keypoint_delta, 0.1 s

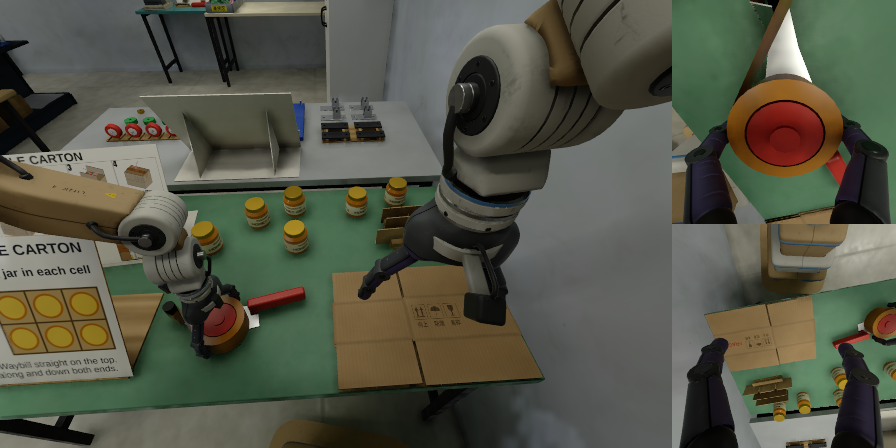R 108 297 160, 0 100 0, -99 0 16, 126, tips 0 -74 146, 0 74 147. L -248 585 255, 0 100 0, 24 0 97, 108, tips 0 63 146, 0 -61 147. Base. Camera 616, 0 72 69, 100 0 0

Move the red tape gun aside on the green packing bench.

R500500500500500500500500500 L500500500496500485504500515t500490501i500515501 B500500500
